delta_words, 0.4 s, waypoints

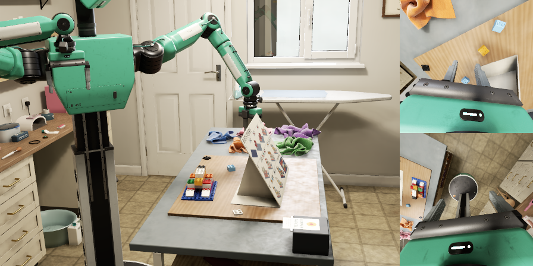R -444 257 1522, 0 100 0, -92 0 -39, 110. L 223 605 2144, -1 100 0, 68 0 -73, 42. Base. Camera 1604, -1 27 96, 100 3 0

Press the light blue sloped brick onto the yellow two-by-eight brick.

R right 1 near 1 L right 113 down 33 away 2 cw 3 B500500500
